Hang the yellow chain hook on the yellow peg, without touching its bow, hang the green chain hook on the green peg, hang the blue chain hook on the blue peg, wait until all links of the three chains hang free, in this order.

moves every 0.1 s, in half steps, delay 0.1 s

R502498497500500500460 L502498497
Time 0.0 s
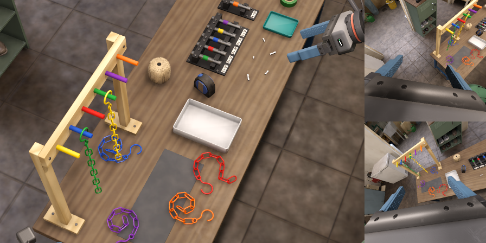C559 R568767462420559511538535585110e680807532 L433763340462568563592531523110e489813222

R498498496500500500460
R489500496503500499460
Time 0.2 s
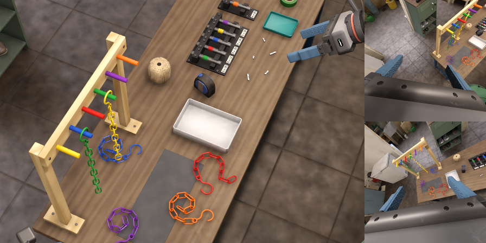C559 R568767462420559511538536585110e680807532 L433763340462568562592531523110e489813222

R475504495503500499460
R460508493503500499460
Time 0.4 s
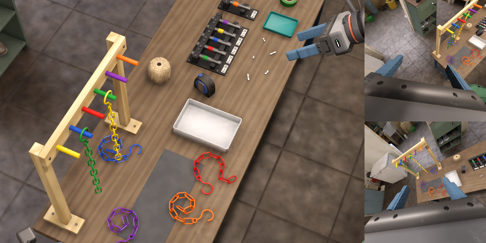C559 R566767462420559512538534586076e679807532 L433763340462568562592531523110e489813222

R443514490505500499473
R427518489509500496500
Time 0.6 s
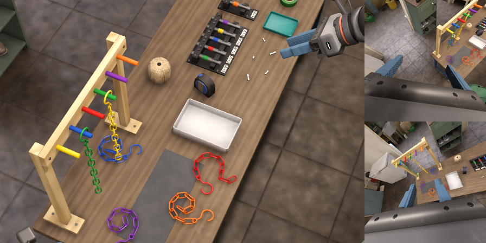C559 R561769462420559513539533586041e674806533 L433763340462568562592531523110e489813222

R414522488511500497500
R408524487511502497500
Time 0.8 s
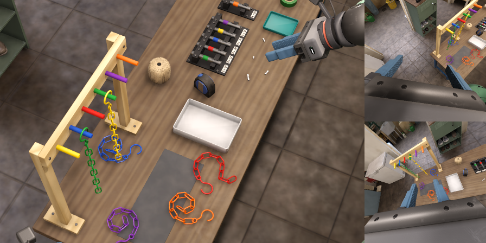C559 R552771461421560515539530587042e665805535 L433763340462568562592531523110e489813222

R405524488511502497500e389496504
R403522487511500497500e390496497
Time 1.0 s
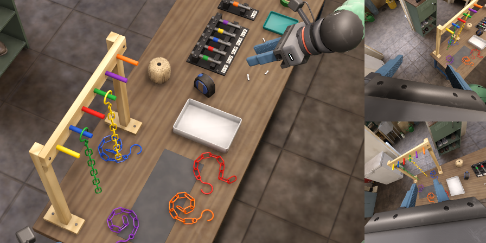C559 R541774460422561517540526588042e653805536 L433763340462568562592531523110e489813222

R405524488511500497500e394504495
R405524488511502497500e392502489
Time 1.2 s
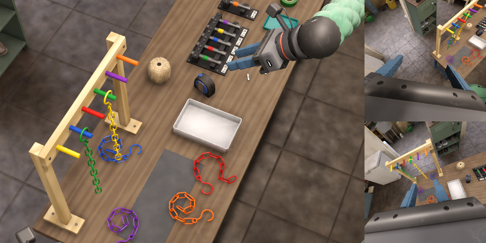C559 R530777459423561520540522589042e642804536 L433763340462568562592531523110e489813222

R405524488511502497500
R405522488511500497500
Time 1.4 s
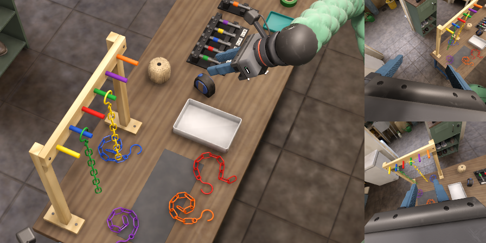C559 R519780458424561523541518589042e631804535 L433763340462568562592531523110e489813222

R404524489511500497500
R406524490511500497500
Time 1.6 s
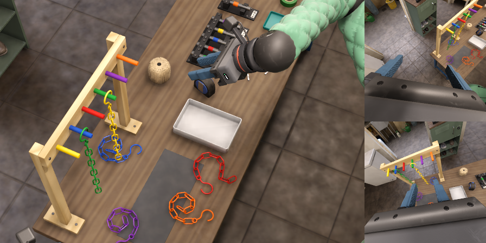C559 R508783457425562525541513590042e620804533 L433763340462568562592531523110e489813222

R408524490511500497500e417506476
R408522490511502497500
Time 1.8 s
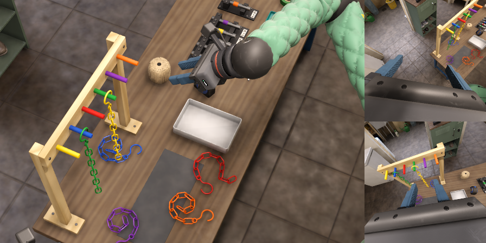C559 R498786456426562527541509591042e611805531 L433763340462568562592531523110e489813222

R416520489510502499500
R428516492507500500500
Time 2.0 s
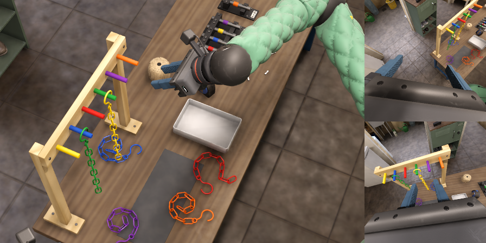C559 R487789455428562530542505591042e602805529 L433763339462568562592531523110e489813222

R447510494507500500500
R464508497
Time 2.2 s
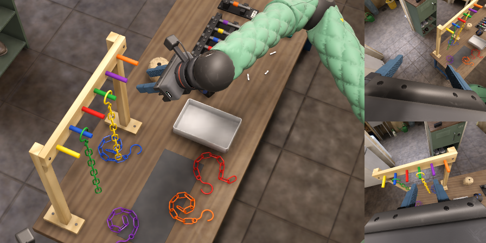C559 R479791455428561532542502591042e596806526 L433763339462568562592531523110e489813222

R479504499503500499500
R490500501
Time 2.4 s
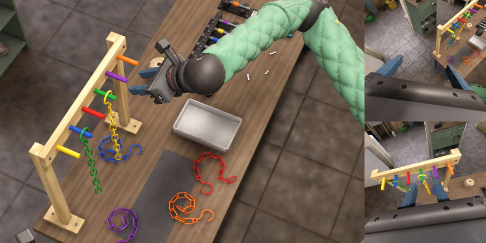C559 R476792454428561533542501591042e592806525 L433763339462568562592531523110e489813222

hold
R500498500
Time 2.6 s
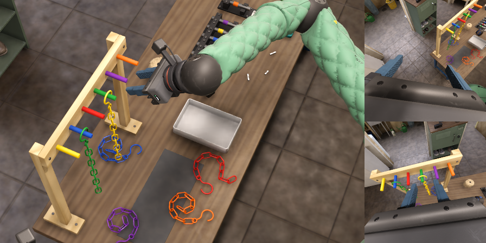C559 R475793454428561533542500591042e591806524 L433763339462568562592531523110e489813222

hold
hold
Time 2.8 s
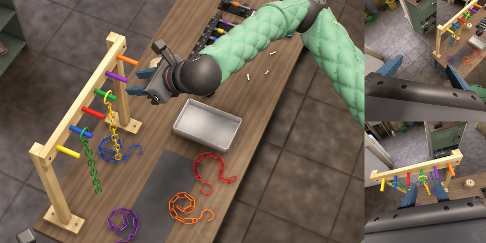C559 R474793454428561533542500591042e590806524 L433763339462568563592531523110e489813222

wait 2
R504496500
R507494500
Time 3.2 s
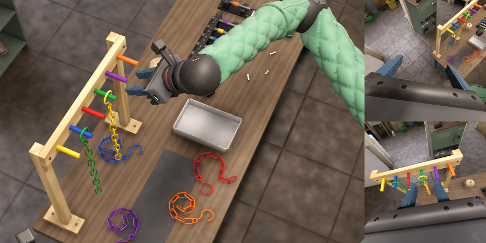C559 R474793454428561533542500591042e590806524 L433763339462568563592531523110e489813222

hold
R504496500
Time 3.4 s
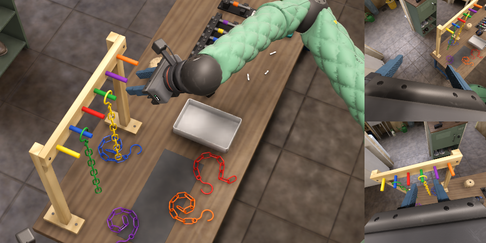C559 R475792454428561533542500591042e591806524 L433763339462568563592531523110e489813222

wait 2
R500504500
R497514501
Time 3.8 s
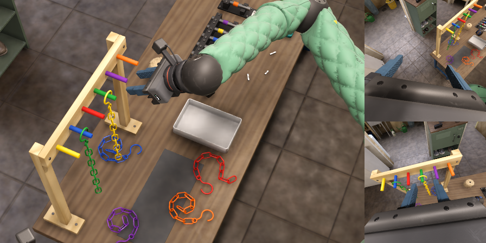C559 R475792454428561533542500591042e591806524 L433763339462568563592531523110e489813222

R490532501e496516500
R483548501
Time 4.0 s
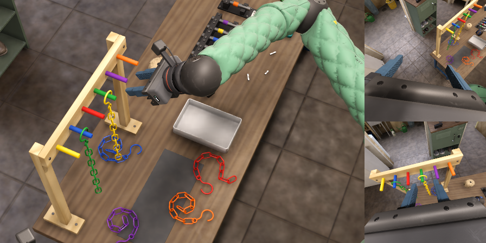C559 R474794454428561533542500591042e591807524 L433763339462568563592531523110e489813222

R478564501
R474580501
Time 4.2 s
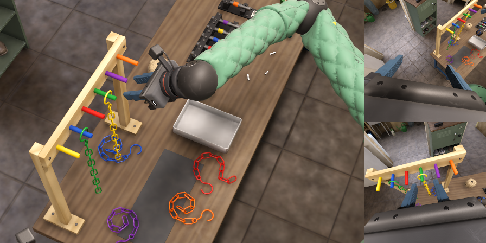C559 R472799455428561533542500591042e591809524 L433763339462568563592531523110e489812222

R468586502
R467582504502498501500
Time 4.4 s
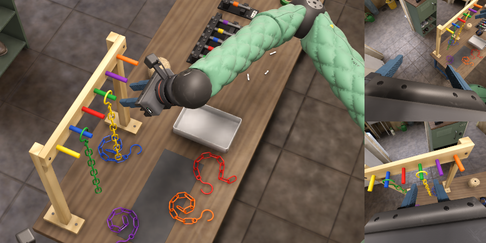C559 R469808455428561533542500591042e590813524 L433763339462568563592531523110e489813222

R465564507e490532497
R464542514 Le496506507
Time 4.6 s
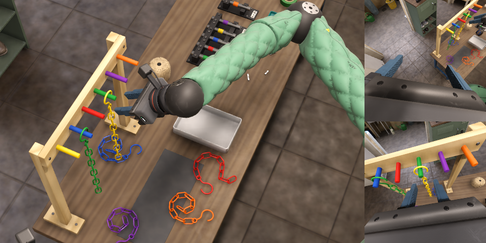C559 R465818455428561533542500591042e589818524 L433763339462568562592531523110e489812222

R467524513e484518493
R475510511
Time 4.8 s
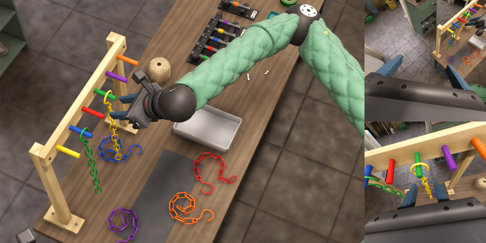C559 R461824457428561533542499591042e589819523 L433763339462568562592530523110e489813222

R486510508
R491496507
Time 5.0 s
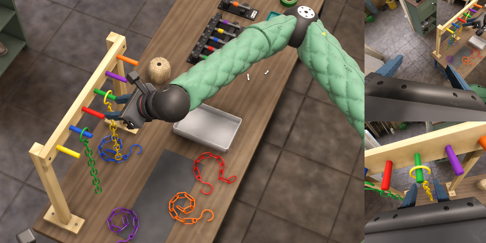C559 R458826458428561533541499591042e587821523 L433763339462568562592531523110e489813222

hold
hold
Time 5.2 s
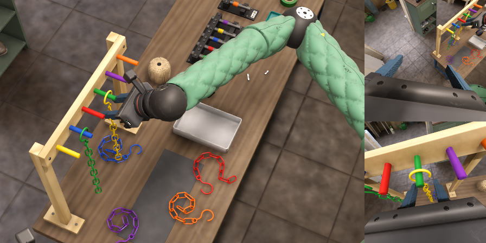C559 R456826459428561533541499591042e587821523 L433763339462568563592531523110e489813222

hold
R503496499500500500460
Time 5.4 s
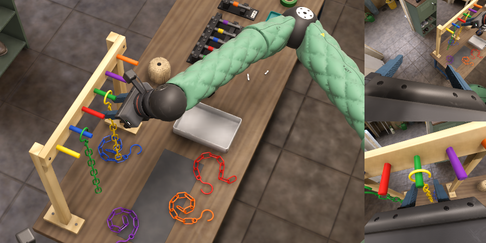C559 R456826459428561533541500591042e587821523 L433763339462568563592531523110e489813222

hold
hold
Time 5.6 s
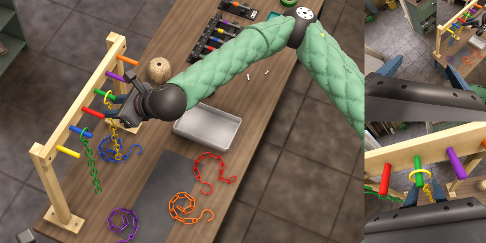C559 R456826459428561533541499591025e587821523 L433763339462568562592531523110e489813222

hold
hold
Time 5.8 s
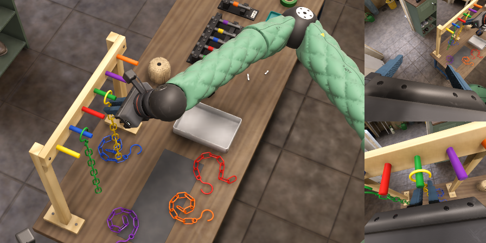C559 R456826459428561533541499591014e587821523 L433763339462568563592531523110e489813222

hold
R503494502
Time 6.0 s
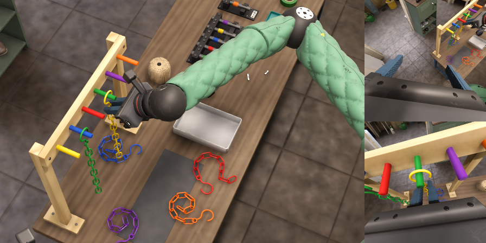C559 R456826459428561533541499591013e587821523 L433763339462568563592531523110e489813222

R503488502
R511486497
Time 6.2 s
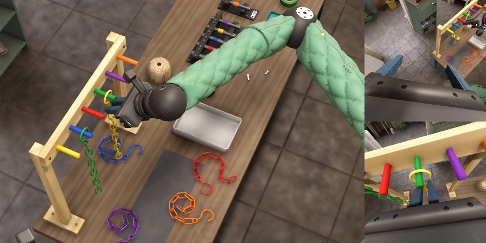C559 R456825459428561533541499591013e587821523 L433763339462568563592531523110e489813222

R523490488
R538494483
